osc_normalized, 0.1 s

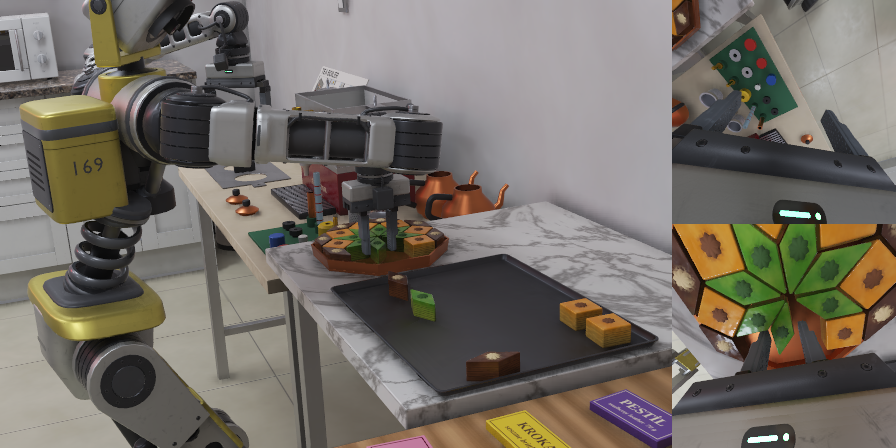R 425 -70 30, 0 0 -100, 98 -20 0, 38. L 340 301 221, 0 0 -100, -59 81 0, 110. Base. Camera -363 -1350 528, 46 84 -29, 86 -50 -7

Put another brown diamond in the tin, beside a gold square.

[0.001, 0.001, 0.032, 0.000, 0.000, 0.000, 0.31, 0.000, 0.000, 0.000, 0.000, 0.000, 0.000, -1.00, 0.000, 0.000, 0.000]
